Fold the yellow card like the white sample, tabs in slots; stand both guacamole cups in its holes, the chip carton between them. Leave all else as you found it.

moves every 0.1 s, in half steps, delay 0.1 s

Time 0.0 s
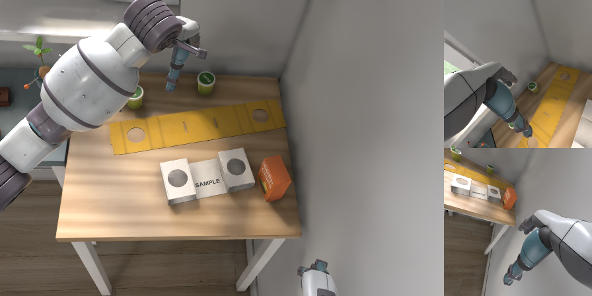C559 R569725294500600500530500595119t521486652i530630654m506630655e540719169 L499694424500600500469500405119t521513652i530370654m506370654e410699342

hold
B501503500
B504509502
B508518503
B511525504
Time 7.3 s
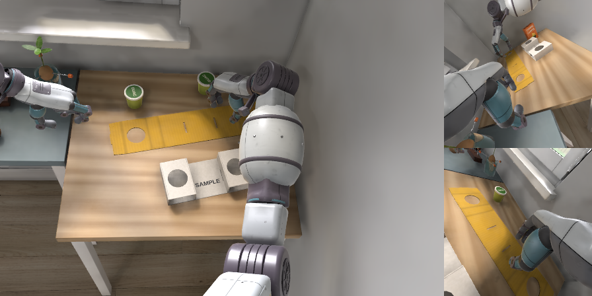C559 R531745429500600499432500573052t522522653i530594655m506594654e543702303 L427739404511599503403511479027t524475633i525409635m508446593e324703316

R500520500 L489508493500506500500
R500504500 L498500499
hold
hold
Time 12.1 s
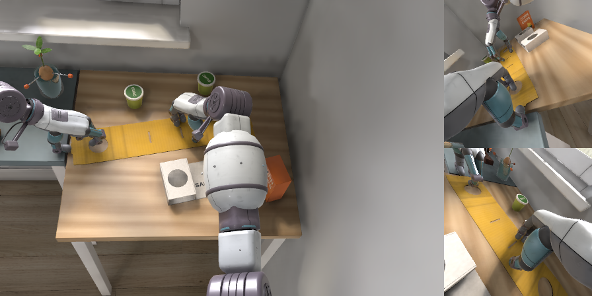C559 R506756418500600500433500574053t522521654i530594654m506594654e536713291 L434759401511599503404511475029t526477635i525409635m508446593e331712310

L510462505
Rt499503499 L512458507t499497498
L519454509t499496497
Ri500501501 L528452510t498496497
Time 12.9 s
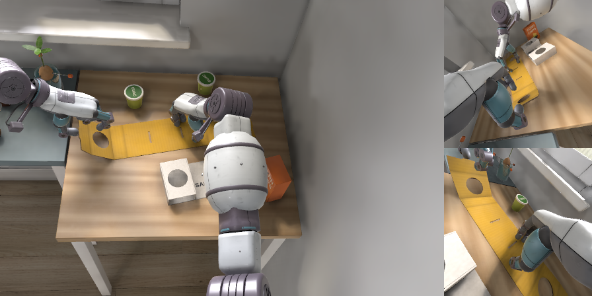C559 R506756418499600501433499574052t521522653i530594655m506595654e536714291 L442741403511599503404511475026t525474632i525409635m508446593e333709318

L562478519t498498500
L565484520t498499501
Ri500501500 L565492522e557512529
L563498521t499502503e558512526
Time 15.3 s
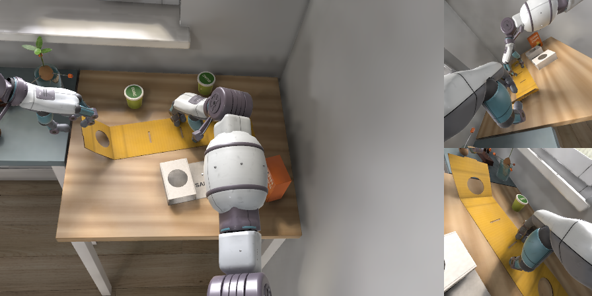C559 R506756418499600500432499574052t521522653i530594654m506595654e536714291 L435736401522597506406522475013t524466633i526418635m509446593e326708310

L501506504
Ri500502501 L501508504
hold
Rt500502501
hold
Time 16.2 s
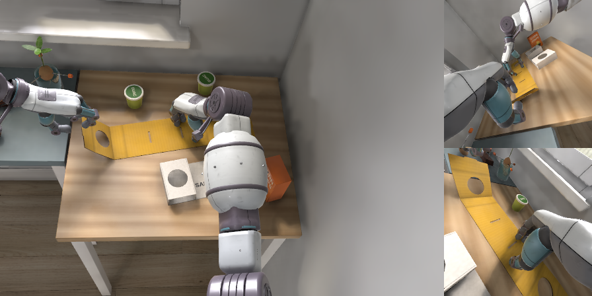C559 R506756418500600500432500574052t521522654i530594655m506595654e536713291 L436739401523597506406523475013t524466633i526418635m509446593e327709310

Rt500501499 L519526509501500498500
L517524507501500498500i501505500
L514520506i500505500
Ri500503500 L509512503t500499500i500505500
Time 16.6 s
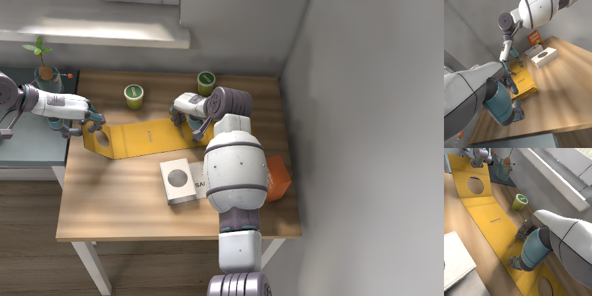C559 R506756418499600500433500574052t522522653i530594654m506595654e536713291 L440744403525597506406525476006t524461633i527424635m509446593e331712310

Lt500497500i501505500
Lt500496500i501505500
Ri500502501m500499500 Lt500496500i501505500
Lt500496500i500505500
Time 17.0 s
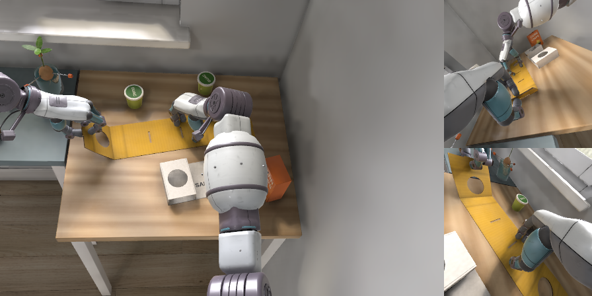C559 R506756418500600500433500574052t522522653i530594654m506595654e536714291 L441744403525597506406525476000t524458633i528431635m509446593e332712310

Lt500496500
Rt499502501 Lt500496497i500504497m500500499
L503500503t501491494i502508494m500501496
L521484508497500509500t502487493i503513492
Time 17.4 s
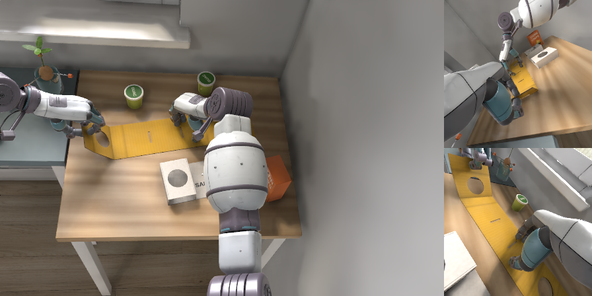C559 R506756418499600500433499574052t521522653i530594655m506594654e536714291 L441744403525597507406526476000t524456633i527432636m509446592e332712310

Rt499501500 L539468513495500518500t502489494m500500496
Ri500503500 L553458517495500525500t501489495i501513493m500500496
L553464516493502525500i500513492m500500496
L551470516491502526500m500500496
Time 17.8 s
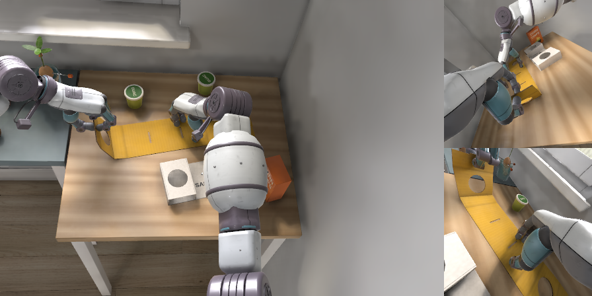C559 R506756418500600500432500574051t521522654i530594654m506594654e536713291 L448738405513599504404513475000t526453632i533434636m509446587e337711319

Ri499502501 L549478517492502528500t501488495i499514491m500500496
Rt499500500 L553486517493500531500
L557490516491500534500i503513492m500500496
L560494518490500536500
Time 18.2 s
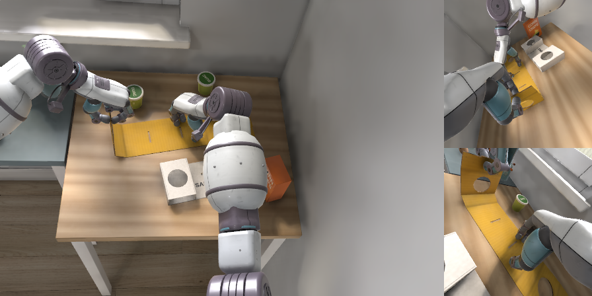C559 R506756418500600500432500574051t521522653i529594655m506594654e536713291 L457735407492600498404492475000t524453632i528435636m509446582e350707334

L559496516489502539500
Rt500500499 L553498516489502539500i503513491m500498499
L541500513491500538500
L518502505491500538500
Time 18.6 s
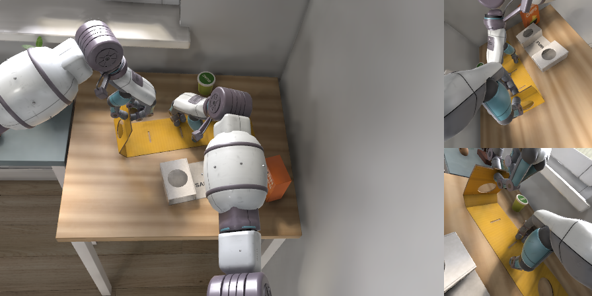C559 R506756418499600500432499574052t521522653i529594655m506594654e536714291 L467734410466594491409465477000t524453633i528435636m509445579e369701349

L493506498490500536500
Ri500502500 L462510491490502536500
Rt500500501 L439516485490502536500
L432524483491500534500e475478516
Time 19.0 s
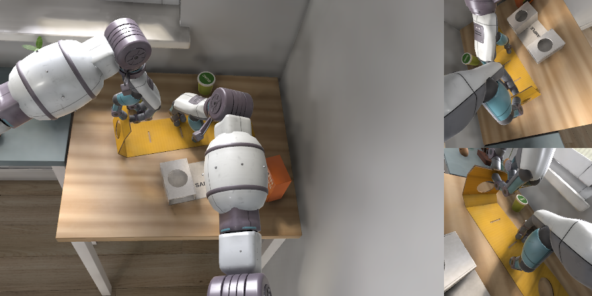C559 R506756418499600501432499574052t521522652i530594655m506594654e536714291 L463734409443581485422441480000t524453633i528435636m509444579e379695356

L437534485492500528500e463466524
Rt500499501 L444544488493500525500e465464523
L450550488492500523500e476470518
L462546491492500523500e491474517
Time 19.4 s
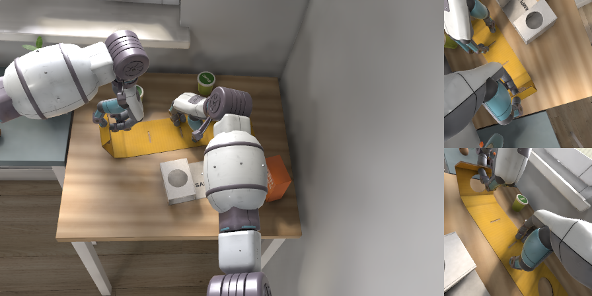C559 R506756418500600500432500574051t521522653i530595655m506594654e536714291 L449740405428567482435426483000t524453633i528435636m509444579e373689360

L474540495494500521500e506484513
L485530498494500516500e514490511
Rt500498500 L494520500497500511500e509488510
L501504502503500495500e482482510
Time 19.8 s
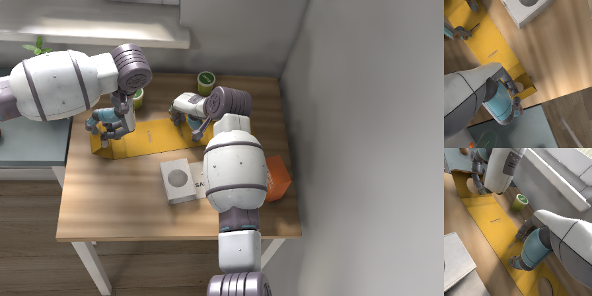C559 R506756418500600500432500574051t521522654i530595654m506594654e536713291 L444747404420557479445418486000t524453633i528435636m509444579e373685363

L506492505506500477500e454488499
L512480505506500465500e441496491
L519470507507500462500
Rt501498500i501502501 L528458510509500462500
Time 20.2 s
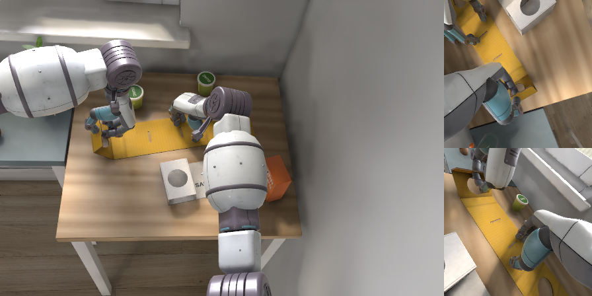C559 R506756418500600500432500574052t521522653i530594654m506594654e536714291 L445745404430569482433428483000t524453633i528435636m509444579e367683363

Ri501502501 L535452512510500464500
L524468510506498477500
hold
L501502502499500498500
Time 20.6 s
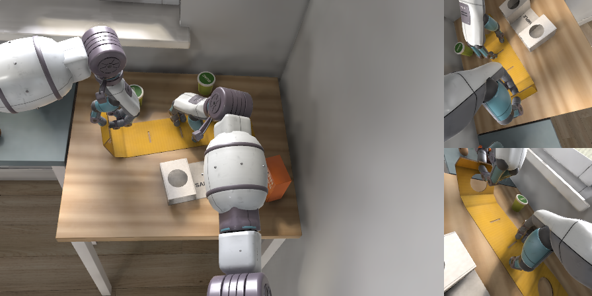C559 R506756418499600501432499574052t522522653i530594655m506594654e536714291 L451738406445583486420444479000t524453633i528435636m509444579e359683361

hold
Ri500502500
Rt500498501 Lt502489495i502510493
Lt502493501i501505501m500502504
Ri499502500 Lt501511515i497484516m499503525
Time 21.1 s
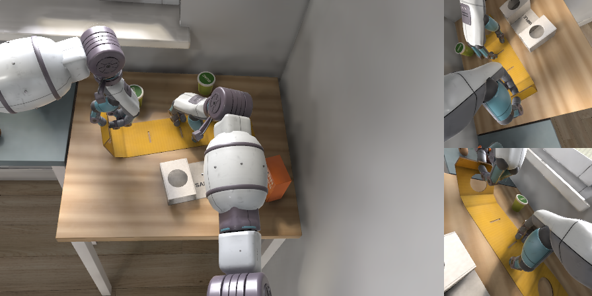C559 R506756419499600500432499574052t522522653i530594655m506594654e536714291 L451738405446583486420444479000t524453633i528435636m509444579e359683361

Lt498538521i497456520m498481559
Lt495554515i499445513m497442566
Lt497545504i503461502m498432545
Lt500523498i505479497m499454515
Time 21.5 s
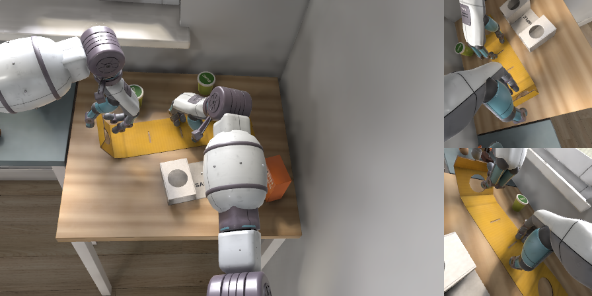C559 R506756418500600500432500574052t521522653i530594654m506594654e536713292 L451738405446583486420444479079t521497655i525384657m506410649e359683361

Rt500497500 Lt501510498i504490498m500480501
Ri500501501 Lt500505499m500486500
hold
hold
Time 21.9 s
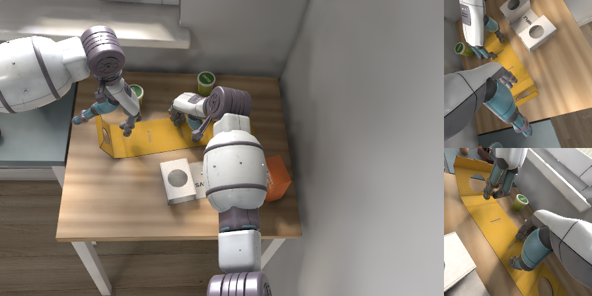C559 R506756419500600500432500574052t521522653i530594654m506594654e536714291 L451738405446583486420444479119t522513652i530371654m506376655e359683361

L481476493504500484500t500497501i500503501m500505500
L463450482507500469500t500494501i500506500m500509499
Ri500502500 L455440482509500462500t500491501i500509500m500511499
L462452486509500460500t500490501i500510500m500510500
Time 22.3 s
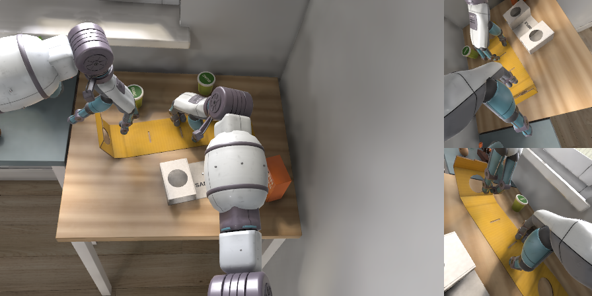C559 R506756419499600500432499574052t522522653i530594655m506594654e536714291 L449733404454588489415453478114t522510653i530376655m505376655e350683358

L469466493509500460500t500490500i500505500m500505500
L467480495509500460500t500496500i500505500m500505500
L458500492509500460500t500497500i500504500m500504500
L449520490509500460500i501500500m500501500
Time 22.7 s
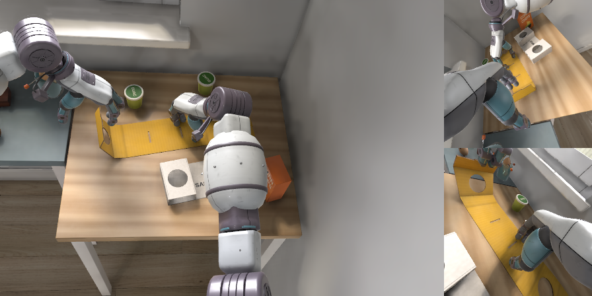C559 R506756419499600500432500574052t521522653i530594654m506594654e536714291 L443725402481598496405480476093t522499654i530385655m506385654e330682347

L444540488509500460500t500495500i500501500m500501500
L451548490509498462500t500499500i500502500m500501500
L476548497508498470500i500501500
L506538505504500480500t500498500i500502500m500502500
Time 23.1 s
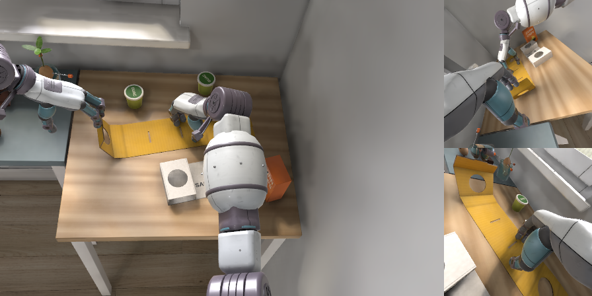C559 R506756419500600500432500574052t521522653i530594654m506594654e536714291 L434731399508600502403508476088t522496654i530388655m506387654e312681330

L539520513501500489500t499500500i500500499m500501500
Ri500502501 L558506518501500496500t500497500i500502500m500501500
L566502518501500498500t500500499i500499500m500499500
L564506518501500498500
